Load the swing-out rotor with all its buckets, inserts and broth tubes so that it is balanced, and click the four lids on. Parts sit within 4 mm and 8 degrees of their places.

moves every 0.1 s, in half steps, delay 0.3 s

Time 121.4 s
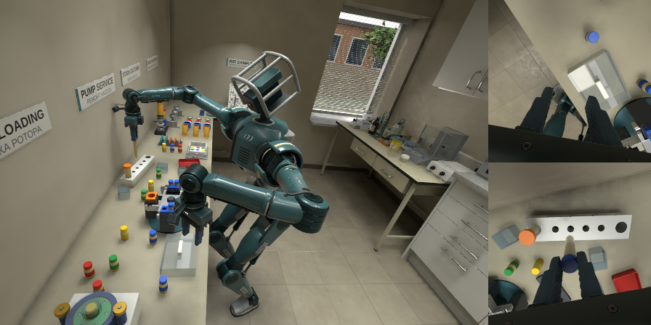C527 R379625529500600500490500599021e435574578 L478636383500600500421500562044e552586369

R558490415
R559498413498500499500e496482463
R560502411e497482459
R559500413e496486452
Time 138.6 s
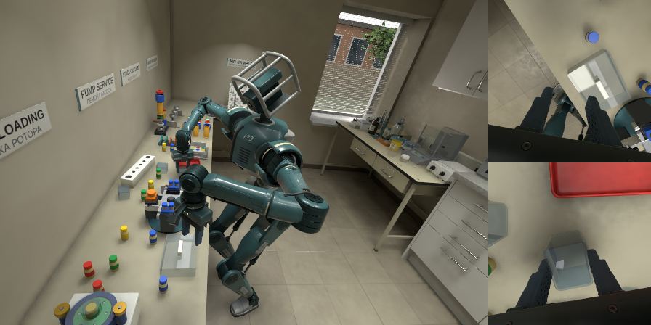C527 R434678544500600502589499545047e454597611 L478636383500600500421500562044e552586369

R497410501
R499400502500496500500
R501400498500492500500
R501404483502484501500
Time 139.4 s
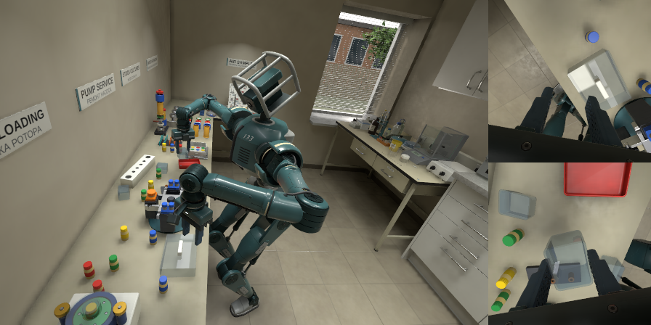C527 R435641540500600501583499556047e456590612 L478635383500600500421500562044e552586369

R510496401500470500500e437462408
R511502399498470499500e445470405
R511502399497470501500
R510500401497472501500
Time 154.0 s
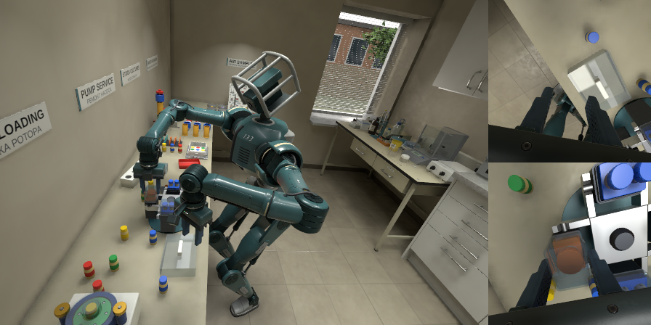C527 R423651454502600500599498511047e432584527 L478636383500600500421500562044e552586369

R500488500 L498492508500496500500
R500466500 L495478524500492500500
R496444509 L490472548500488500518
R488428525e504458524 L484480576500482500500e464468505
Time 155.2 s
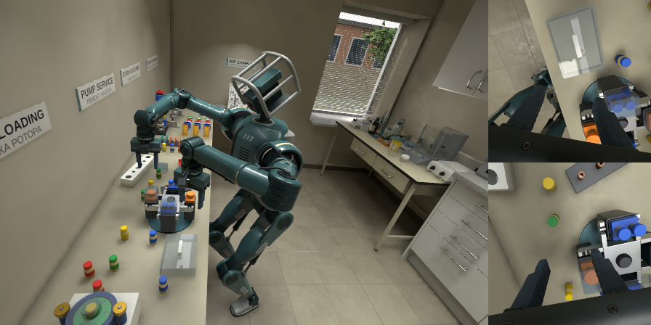C527 R411634479501600499599499511055e430575552 L469630422501600500406501533062e528574375

R460500589 L478500602502476501500
R461502581501500503500e514504560 L478500602502476501500e428472563
R468504567e512502545 L476500602499476502500
R478506545 L477498600499476502500
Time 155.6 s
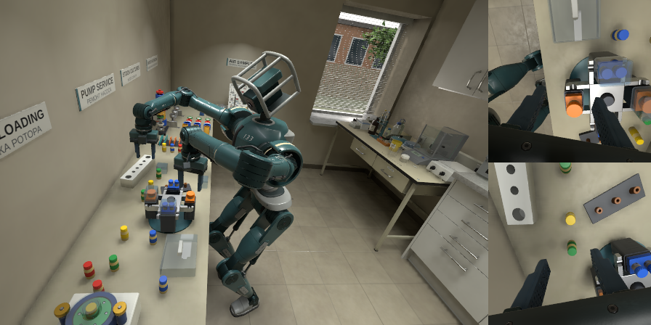C527 R401634500501600499599499511055e431577569 L464630446501600500401501516062e510567386

R486506524 L476498602502476501500
L476500602502476501500
L476502602500478500500
L478504602500478500500
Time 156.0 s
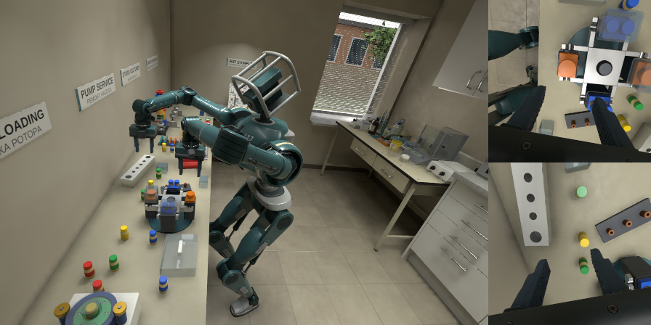C527 R396635511500600500599500511055e433578576 L459630469500600500400500497062e495561404

L479520594502476501500e462500588
L480544584502476501500
L486566558499478502500
L492584527499478502500
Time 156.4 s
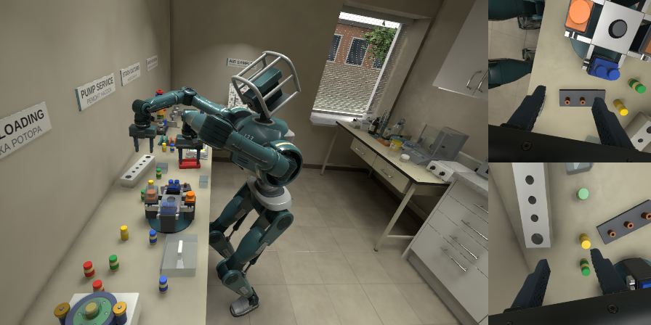C527 R396635511500600500599500511055e433578576 L454632491501600500402501479062e484561424

L495578506502482501500
L498556499502488501500
L501532498
L501514498500498500500
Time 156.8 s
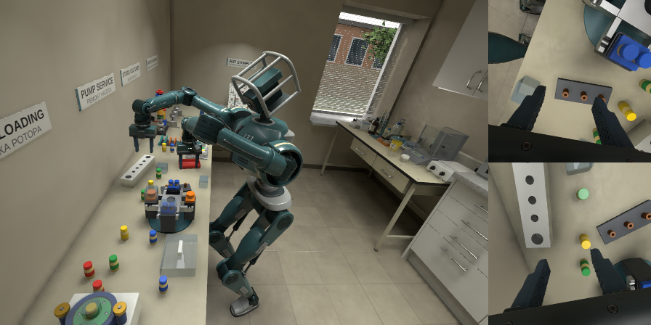C527 R396635511500600500599500511055e433578576 L452648500501600500407500464062e478567433

hold
hold
hold
hold
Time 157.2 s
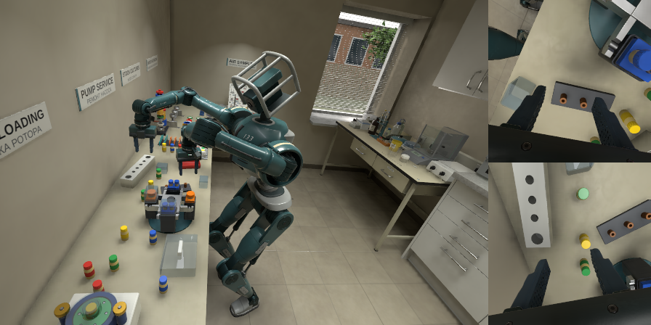C527 R396635511500600500599500511055e433578576 L452653499500600500408500461062e478569434

B500500499
B497501490
B493502474
B488503457
R501500503 B484504444
B482505438
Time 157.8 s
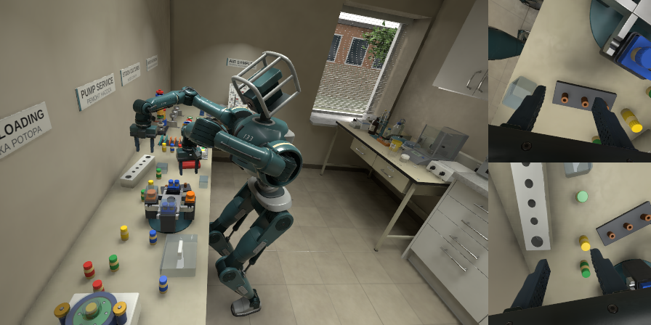C527 R398635516500600500600500508055e437578580 L453653502501600500407501464062e477569436

B482505438
B484504445
B487503456
B492502472
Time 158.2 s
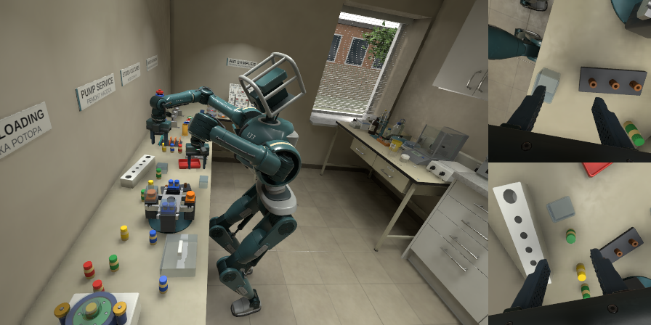C527 R410635542500600500599500490055e461578598 L463653519500600500402500482062e473569449

B497501489
hold
hold
hold
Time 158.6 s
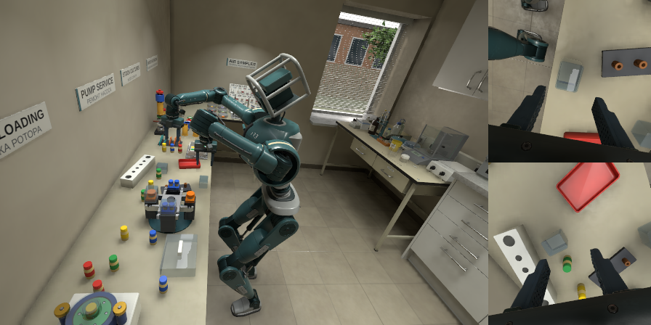C527 R419635555500600500598500480055e474578606 L469653526500600500400500491062e472569456

hold
L500522500
L501548503
L500566504
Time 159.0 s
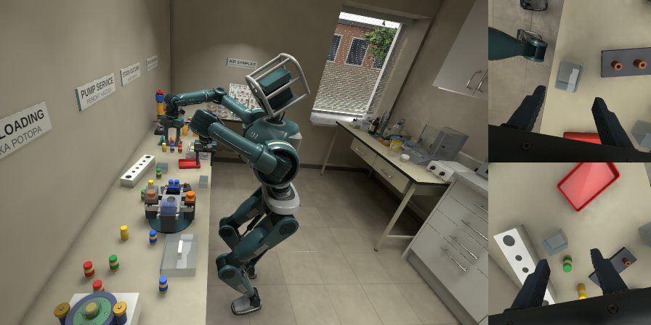C527 R418635554500600500598500481055e473578605 L468653526500600500400500491062e472569456

L500570504501500503500
L501560503
L502544501
L500538500
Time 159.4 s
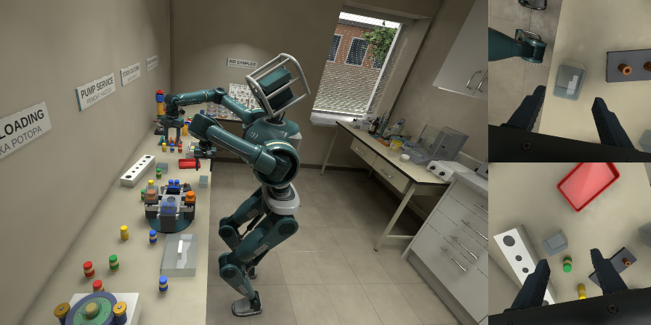C527 R418635554500600500598500481055e473578605 L468666527500600500400500491062e470576459

L499538502502500501500
L500534500e495526502
L500528500499500502478e493534497
L498516499
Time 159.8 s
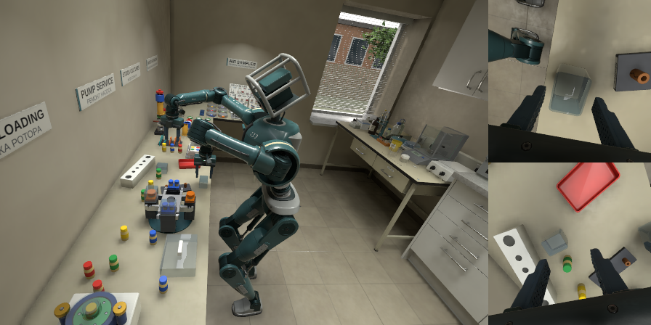C527 R418635554500600500598500481055e473578605 L468675527499600501400499491062e470581461

L498506499500500500500
hold
hold
hold
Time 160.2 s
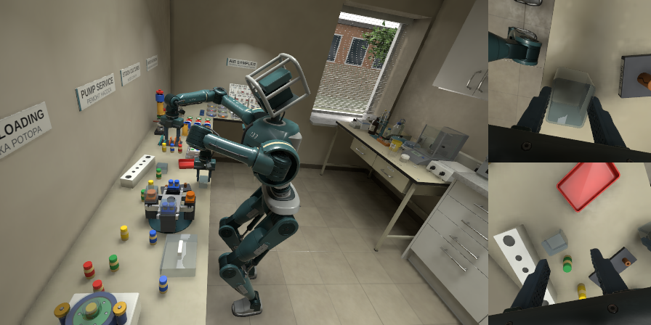C527 R418635554500600500598500481055e473578605 L468679527499600501400499491047e469586461

R489482495500496500500 L500480500500500500492
R475468488500490500520 L502454501
R452486475500486500500 L502426501
R434520466502484501500 L500410500
R446562474502482501500 L500402500
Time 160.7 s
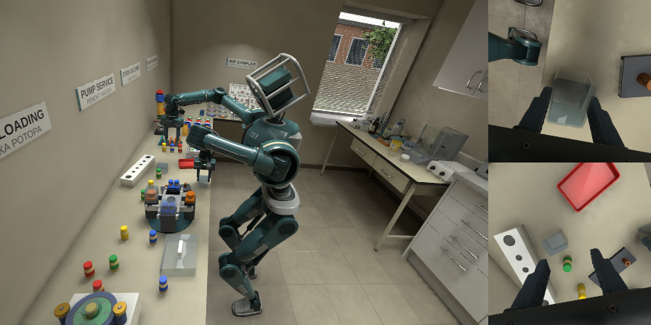C527 R416633554500600500598500483055e472577603 L468676527499600501400499491046e469583460

R471588486500480500500 L501400498
R489598495500482500500 L500400491
R496592498499484502500 L500406478
R500568500499488502500 L497424450501500498500
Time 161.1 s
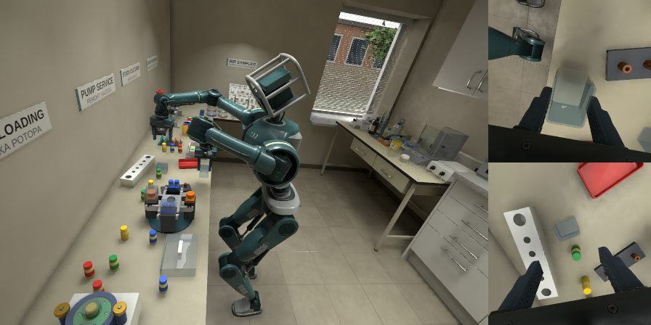C527 R405640548501600500600499496075e465583593 L468656527499600501400499491046e471572455

R502544501500492500500 L495444427
R501520498500496500500 L492470410e515480412
L492490401498498499500e519490409
Re500492500 L493500399e521500406
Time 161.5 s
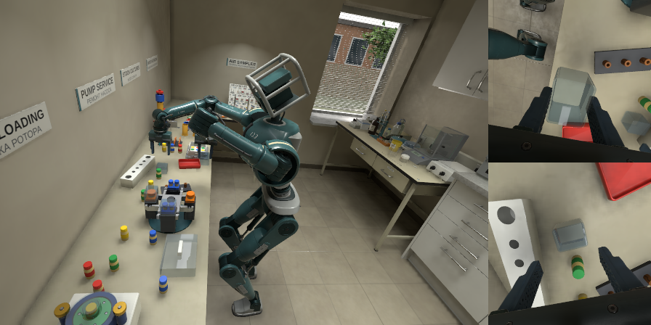C527 R405658548500600500600500506075e463590592 L468637519499600501400499491046e474564442

L492502401e525504406
L492502401499500497500e531508406
L492500401e539512410
L492500401500498500500e544514412
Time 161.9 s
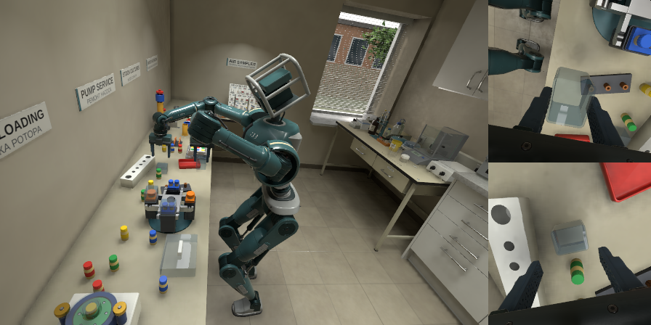C527 R405659548500600500600500508075e463590592 L466635497499600501400499490046e479563421

L493500404500498500500e548516419
L493504408e548518428
L492510419e544522439
L494514442e531518459
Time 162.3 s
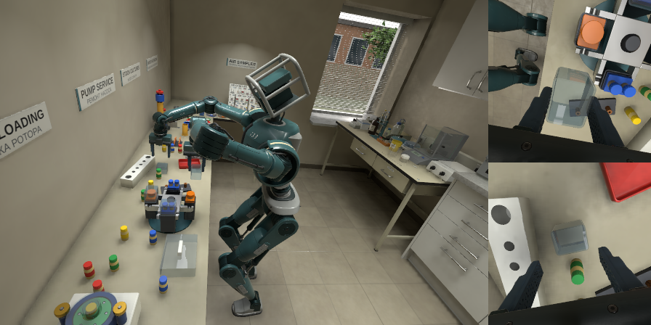C527 R405659548500600500600500507075e463590592 L464635475500600502401500489046e489566401

L498516468
L500512487
hold
hold
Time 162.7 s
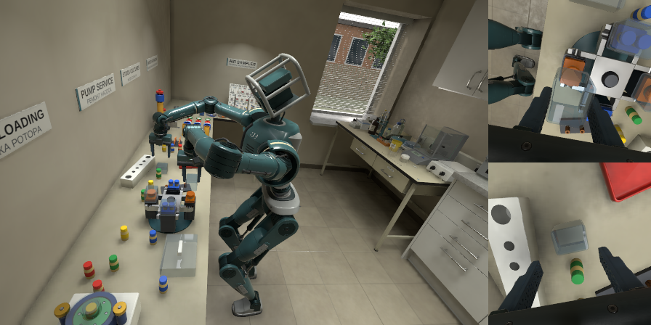C527 R405659548500600500600500507075e463590592 L462637459500600501401500489046e496570391

hold
hold
hold
L498498499
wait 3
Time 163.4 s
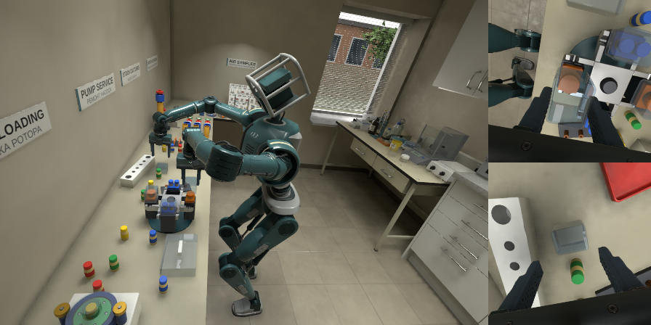C527 R405659548500600500600500507075e463590592 L462638458500600501401500489046e496571391

L498514504
L499528506499498502500
L500538504
L501542503499500502500
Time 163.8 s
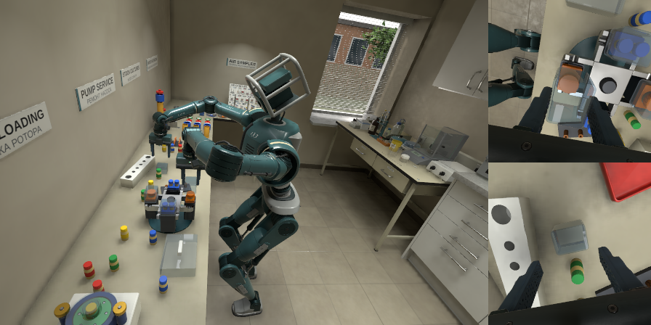C527 R405659548500600500600500507075e463590592 L462639459500600501401500489046e495571391

L500538500
L498532499
L498518499
hold
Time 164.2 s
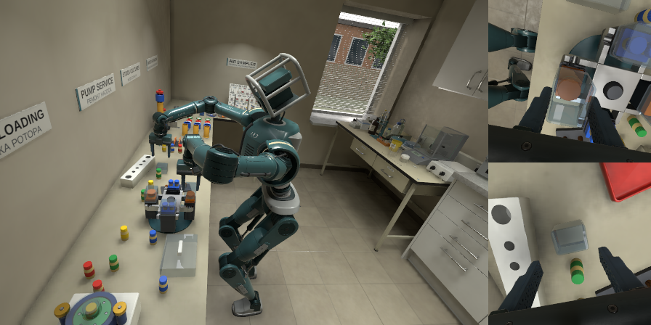C527 R405659548500600500600500507075e463590592 L462647459499600500401499489046e493574392

hold
L501504498
L503510499
L503516499
L500520500
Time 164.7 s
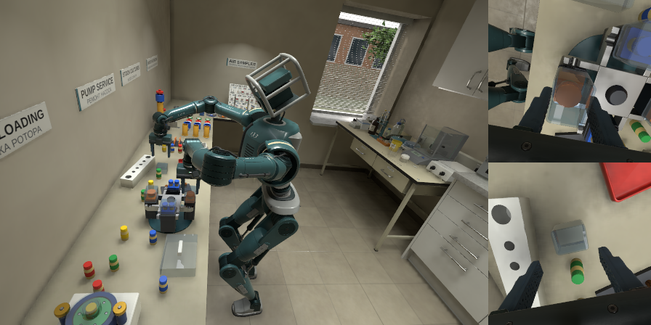C527 R405659548500600500600500507075e463590592 L462650459499600500401499489046e492576392

L500524500
L500530500e493506506
L500530500
hold
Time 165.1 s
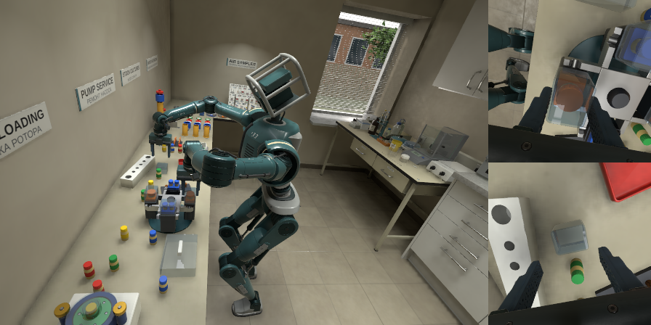C527 R405659548500600500600500507075e463590592 L462653459498600500401499489046e492577392

hold
hold
L500522500
L500512500
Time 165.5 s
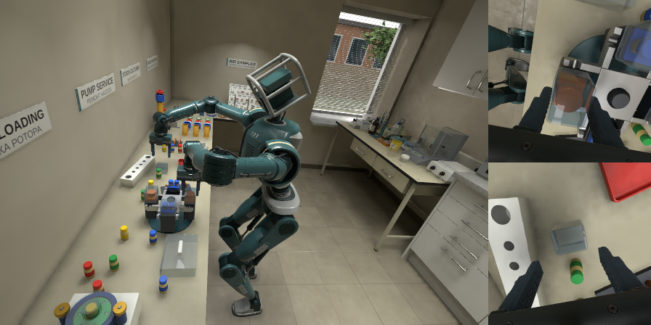C527 R405659548500600500600500507075e463590592 L462653459498600500401498489046e492576392

L502504501
L501498503
L501496503
hold
hold
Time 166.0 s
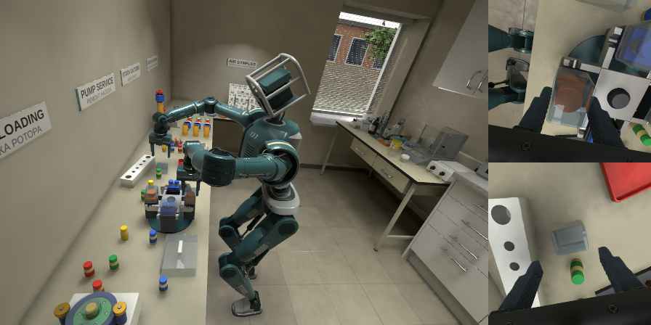C527 R405659548500600500600500507075e463590592 L462653459499600500401499489046e492576392

R501524503
R501548507 L500498500500500500510
R503554508 L500498500500500500508
R501546507
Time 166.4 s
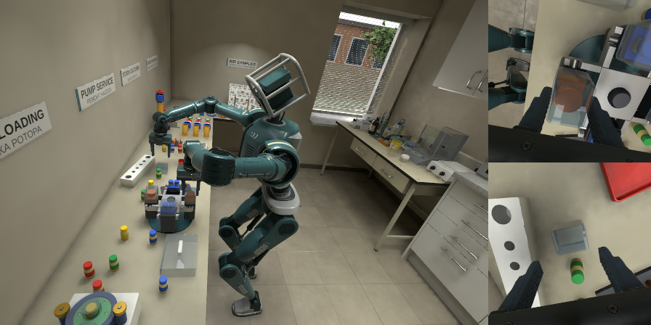C527 R405661548500600500600500507075e463591592 L462652459499600500401499489046e492576392

R500542504
R501540503498500499500
R502538501
R500532500500500500477
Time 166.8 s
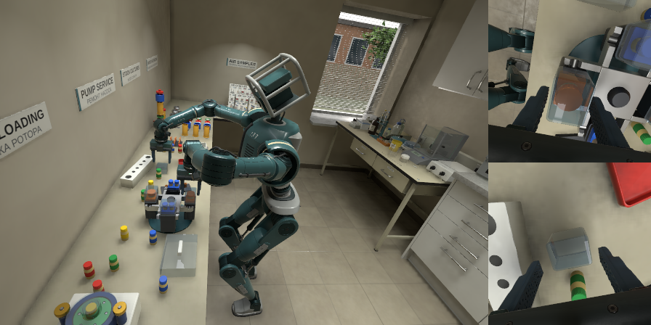C527 R405670549500600500600500507075e463595592 L462652459499600500401499489054e492576392

R500518500
R500506500
hold
hold
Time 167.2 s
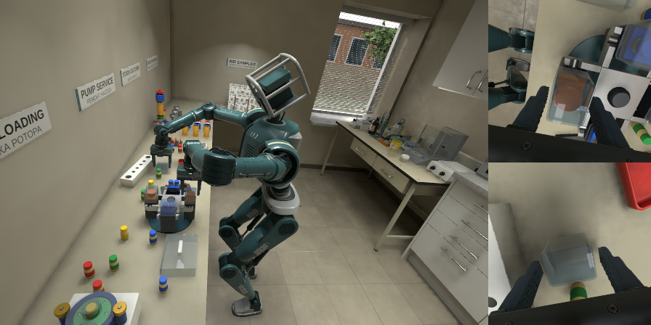C527 R405678549501600500600499507066e462599591 L462652459499600500401499489054e492576392

hold
R500500500500500500492
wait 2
R500478500 L500478500
R500454500 L501452498
R500428500 L500432482
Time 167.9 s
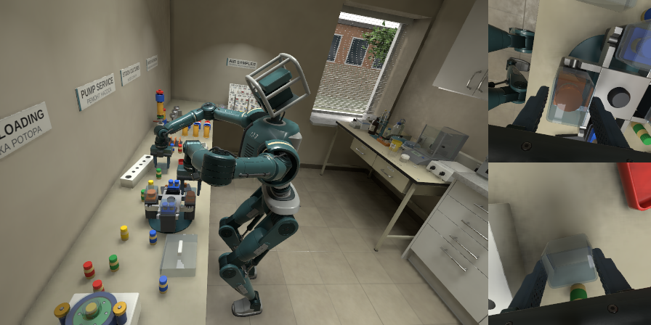C527 R405678549501600500600499507059e462599591 L462652459499600500401499489054e492576392

R500410500 L496426463
R500400500 L493442435
R501402498 L493468412e562508454
R502402490 L490488400e564518455
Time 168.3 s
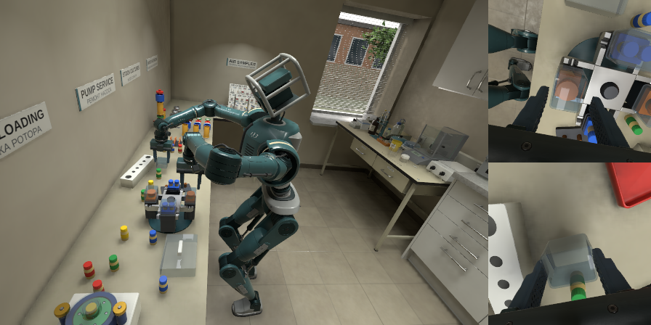C527 R405663549500600500600500507059e464593594 L462638455499600500401499489054e498572389

R511406477e503450488 L488498399e562524459
R522426453 L489500397499500497500
R533448431 L490500400
R539474419501498498500 L489502406
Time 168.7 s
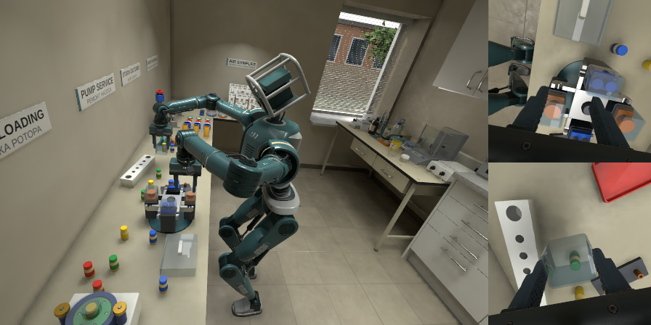C527 R406642547501600499600499507059e465582593 L460634434499600500401499488054e512576379

R542492412 L491504416
R546500409500498500500 L494506437500500500500
R545500411 L497508461
R543500410 L498504481
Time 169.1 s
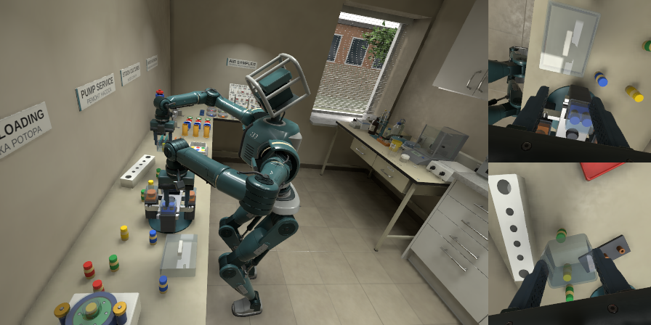C527 R414635529501600500600499508059e463578586 L457634413500600500401500488054e522582373

R542500412500498500500e490488442
R543502410e493486437
R544500408
R543500410
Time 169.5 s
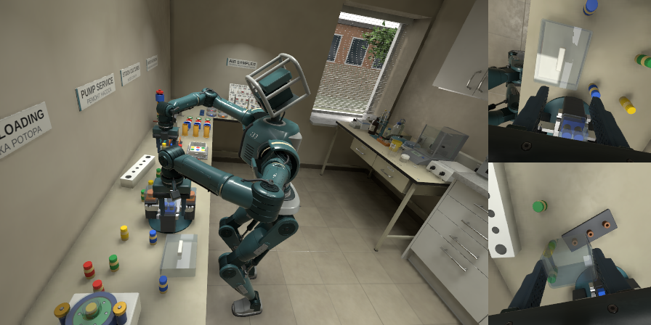C527 R424634509501600500600499510059e460576574 L457635407500600500401500488054e524584372

R542502412500498500500
R540504417
R535504426
R525506448497498501500
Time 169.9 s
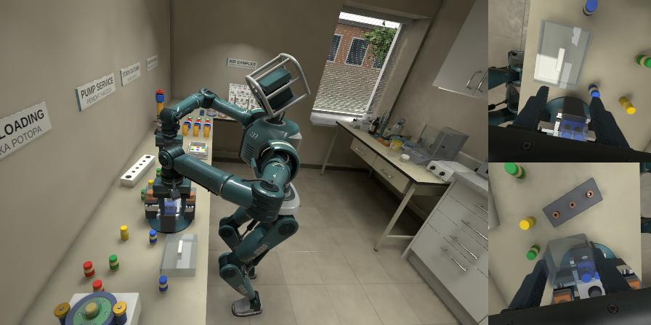C527 R433635489501600501599499510059e459574559 L457635408500600500401500488054e524584372

R515510467
R507508486500500500500
hold
hold
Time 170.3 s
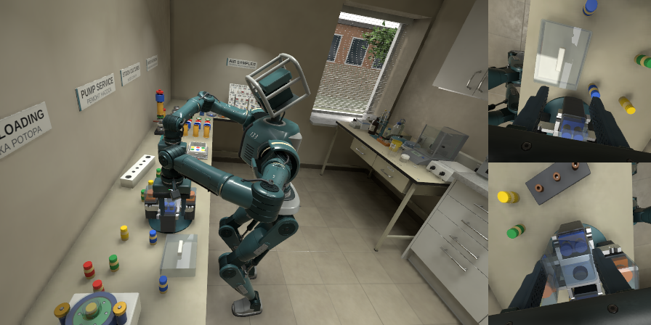C527 R439636476500600500599500512059e460576548 L457635408500600500401500488054e524584372

hold
hold
R502512501
R504528502497498501500
R502538501
